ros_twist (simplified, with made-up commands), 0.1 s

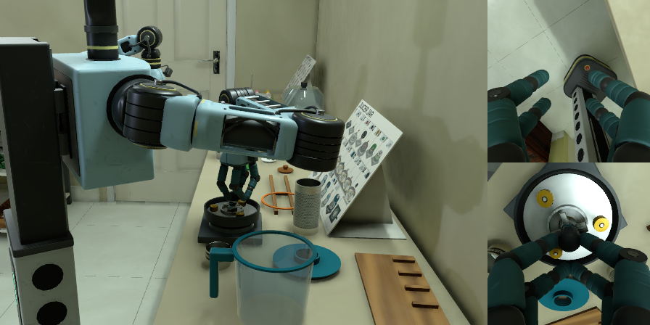R 330 -75 100, 1 -4 -100, 93 37 0, 18, tips 18 -16 130, 19 18 130, -19 7 127, -19 -4 127. L 288 393 215, 0 0 -100, 47 -88 1, 42, tips 18 29 131, 19 -29 131, -19 -29 131, -19 29 131. Base. Camera -199 -992 521, 48 82 -31, 87 -50 2

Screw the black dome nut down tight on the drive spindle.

right_twist: {linear: {x: -0.026, y: -0.006, z: 0.008}, angular: {x: -0.04, y: 0.04, z: -1.61}}
right_gripper: {position: 0.003}
right_thumb: {thumb_x: -0.005, thumb_y: -0.001, thumb_z: 0.010}
right_index: {index_x: 0.000, index_y: 0.009, index_z: 0.009}
right_middle: {middle_x: 0.000, middle_y: 0.010, middle_z: 0.010}
right_ring: {ring_x: 0.000, ring_y: -0.001, ring_z: 0.010}
left_twist: {linear: {x: 0.000, y: 0.000, z: 0.000}, angular: {x: 0.00, y: 0.00, z: 0.00}}
left_gripper: {position: 0.043}
left_thumb: {thumb_x: 0.000, thumb_y: 0.000, thumb_z: 0.000}
left_index: {index_x: 0.000, index_y: 0.000, index_z: 0.000}
left_middle: {middle_x: 0.000, middle_y: 0.000, middle_z: 0.000}
left_ring: {ring_x: 0.000, ring_y: 0.000, ring_z: 0.000}
cmd_vel: {linear: {x: 0.000, y: 0.000}, angular: {z: 0.00}}
